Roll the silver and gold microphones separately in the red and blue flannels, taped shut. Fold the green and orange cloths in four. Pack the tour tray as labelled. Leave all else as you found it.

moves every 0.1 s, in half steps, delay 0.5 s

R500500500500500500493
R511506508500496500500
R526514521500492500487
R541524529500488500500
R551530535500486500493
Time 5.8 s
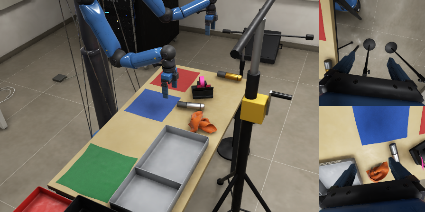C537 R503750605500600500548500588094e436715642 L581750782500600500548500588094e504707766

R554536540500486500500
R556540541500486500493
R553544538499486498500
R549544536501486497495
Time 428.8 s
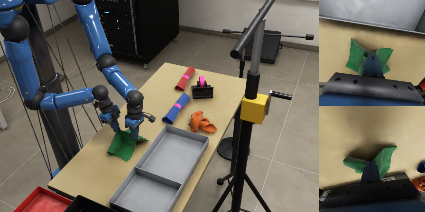C537 R433774562522597493552494586002e341723568 L456774548490599499448494415003e423708619

R500482496 L503480501
R501496497500498500500 L500494500500498500500
R500500500
hold
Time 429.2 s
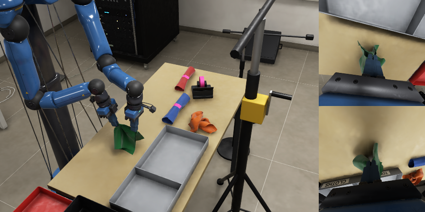C537 R433761560524597499543490590002e342723569 L457761549489599495457491410003e423710621

hold
hold
hold
hold
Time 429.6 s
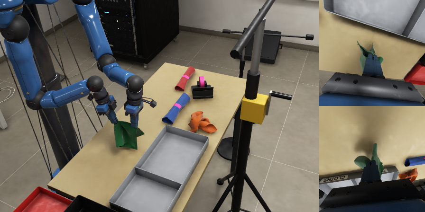C537 R433756559524597500539490592002e343723569 L457756549489599494461490408003e424710621

hold
hold
hold
hold
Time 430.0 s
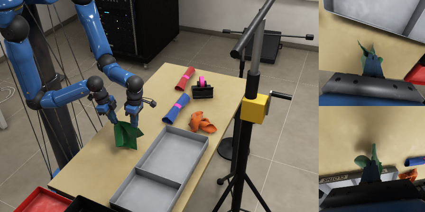C537 R433756559524597500538490592002e343723569 L457756549489599494461490408003e424710621

hold
hold
hold
hold
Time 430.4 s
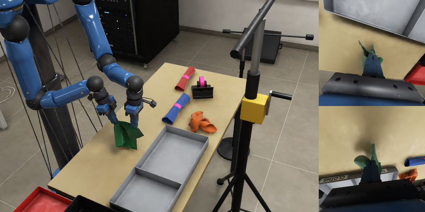C537 R433756559524597500538490592002e343723569 L457756549489599494461490408003e424710621

hold
hold
hold
hold
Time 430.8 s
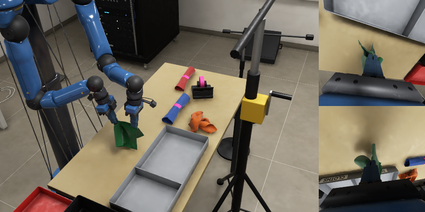C537 R433756559524597500538490592002e343723569 L457756549489599494461490408003e424710621

hold
hold
hold
hold
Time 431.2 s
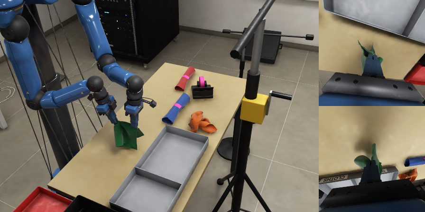C537 R433756559524597500538490592002e343723569 L457756549489599494461490408003e424710621

R501496497498492501500 L502498504498490501500
R501494493495484503500 L504496509498482501500
R503494487492480502500 L507494510498476501500
R504494485492476502500 L508492512497472504500
R504494485490472503500 L509492513497468504500
R504492482488468504500 L509492513497466504500
R505492479486466503500 L509492513496466504500
R506492481486466503500 L509492513495464503500
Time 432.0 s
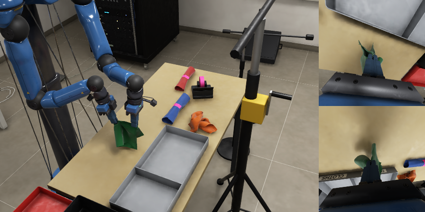C537 R433756558523597500533492594002e344723569 L458756549489599492468489406003e423710622

R507492483488466504500 L511492512495462503500
R509492482488466504500 L510494511496464504500
R511494481487468502500 L509494509496468504500
R511496481487470502500 L508496507496470502500
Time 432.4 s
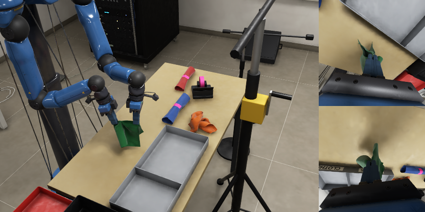C537 R434754554522598497512500599002e347723568 L460754552489599487491486401003e423712625

R512496483489472501500 L507496505496470500500
R512496485491474500500 L507496505493470499500
R517498485491474500500 L507498505492470497500
R520498486488472499500 L510498506493468495500
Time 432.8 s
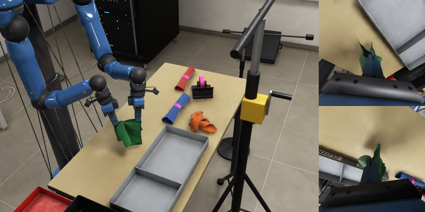C537 R436753550521598493485510598002e350723568 L462753555491598481519483403003e422714630

R523498484489472496500 L511498504492468493500
R525498483490470494500 L511498504492468493500
R527496482490470494500 L511498504491466491500
R527496482489470492500 L511498504491468491500
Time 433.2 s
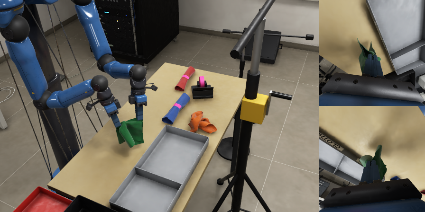C537 R439752546522597490464517592002e352723567 L464752556495597475541479411003e421716633

R527498482489470492500 L511498504491470491500
R527498482489472492500 L509498504493472490500
R528498484491474491500 L508498503493474490500
R527498487494474492500 L508498503494478492500
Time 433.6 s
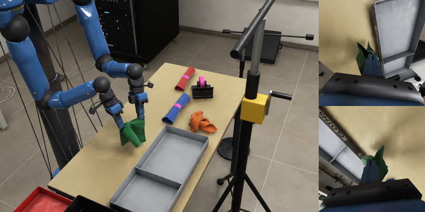C537 R444752543527596488445525580002e355723566 L466751557506595469560472425003e417718637

R522498487494478492500 L507498501496482493500
R519498488494482492500 L504498500497486495500
R516498492495486494500
R513498494496488496500 L501500502499498498500
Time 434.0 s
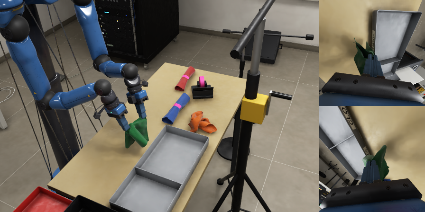C537 R449751539534593488432533565002e356723566 L468751558519592466573464442003e413720641

R507498496
hold
hold
hold
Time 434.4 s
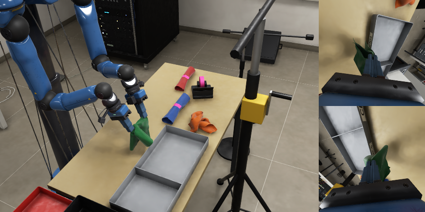C537 R455751536543590490423542548002e358723565 L470751558530589467579457456003e411720643

hold
hold
hold
hold
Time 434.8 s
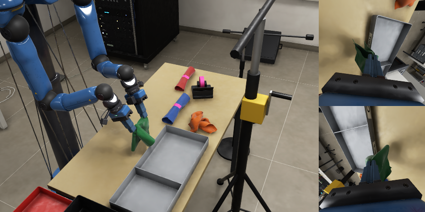C537 R457751535545589491421544543002e359723564 L470751558531589467579456457003e411721643

R493512504 L493512504
R486526507499500498500 L486524507499500498500
R480530510 L481530512
R479528511498500496500 L479528513499500498500
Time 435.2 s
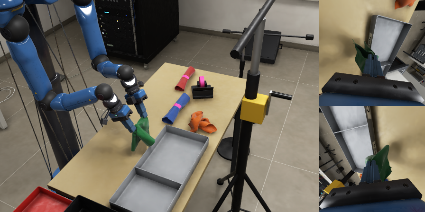C537 R457751535545589490422544543002e358723564 L470751558531589467579456457003e411721643

R477522512 L478522513
R476514514 L476514514499500498500
R476510514499500498500 L476510514498500496500
R473510513 L474510515
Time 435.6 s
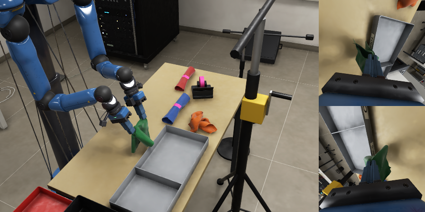C537 R455755536545589490422545543002e356723565 L468755559532589466579456457003e410721645

R471510514 L472510516
R472510516 L472510516
R472514516 L471514514
R471518514501500502500 L473516513501500502500
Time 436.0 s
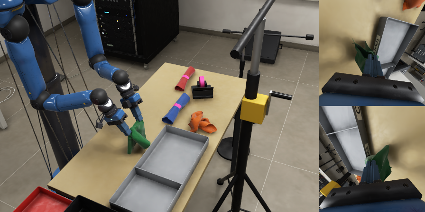C537 R450759539547588490423546543002e349723568 L463759562533588466578454457003e406722650

R473520513502500504500 L472520516503500505500
R474522515503500505500 L472522516504500507500
R472526516504500507500 L472526516504500507500
R473526513504500507500 L476524514503500505500
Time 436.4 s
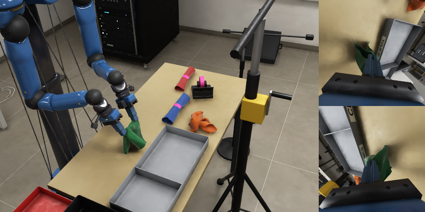C537 R444761542547587489423547543002e341723570 L457761565534588466577453457003e403723656

R484514508 L485514510502500504500
hold
R500500500 L500500500
hold
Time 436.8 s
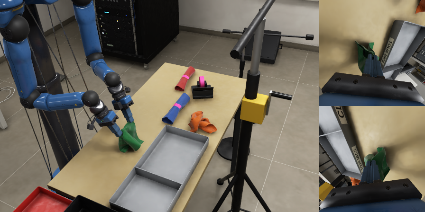C537 R438766545545589491421544544002e336723571 L451766569530590467579457456003e400723660

hold
hold
hold
hold
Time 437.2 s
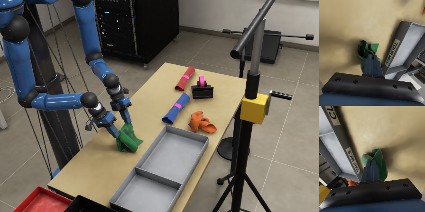C537 R435769547543590492420541544002e333722572 L448769570528591468580460456003e399723662

R486494507502500504500 L486494507501500502500
R473490513504500507500 L472490516503500505500
R465490520504500509500 L465490520504500509500
R463490521504500509500 L463490521504498509500
R463494521504500509500 L463494521504498509500
